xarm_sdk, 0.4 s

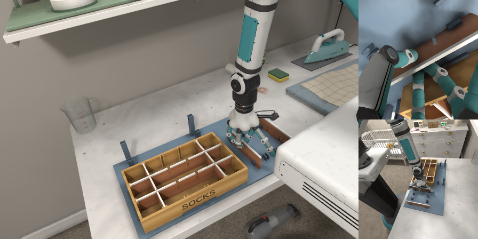R 446 15 66, 0 0 -100, 12 99 0, 16, tips 0 -15 147, 112 -37 129, 10 13 147, -10 13 146, -113 -37 129. Camera -40 501 712, 71 -36 -61, -53 -84 -13
arm.set_servo_cartesian([445.7, 15.5, 65.6, 179.8, 0.1, 173.1])
arm.set_gripper_position(84)
arm.move_thumb(0.0, -15.0, 146.8)
arm.move_index(112.5, -36.7, 128.8)
arm.move_middle(9.5, 12.7, 147.0)
arm.move_ring(-9.6, 13.4, 146.4)
arm.move_little(-113.0, -36.7, 129.0)

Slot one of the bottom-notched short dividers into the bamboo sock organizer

arm.set_servo_cartesian([445.8, 15.5, 65.6, 179.8, 0.1, 173.1])
arm.set_gripper_position(0)
arm.move_thumb(0.0, -6.9, 146.9)
arm.move_index(112.9, -36.8, 128.6)
arm.move_middle(3.3, 4.1, 147.4)
arm.move_ring(-5.0, 7.2, 146.7)
arm.move_little(-113.2, -36.8, 128.9)
